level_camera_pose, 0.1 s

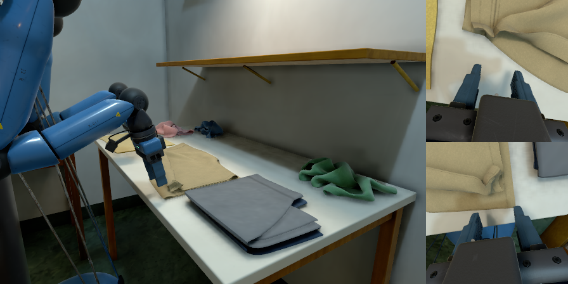R -158 293 734, 20 97 12, 54 -1 -84, 51. L -302 289 1083, 23 96 16, 54 1 -84, 48. Base. Camera 350, 0 25 97, 100 0 0
R460573433520597512554499416051 L425572521523596516554501416048 B500500500

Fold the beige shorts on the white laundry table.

R460572433 L425571521
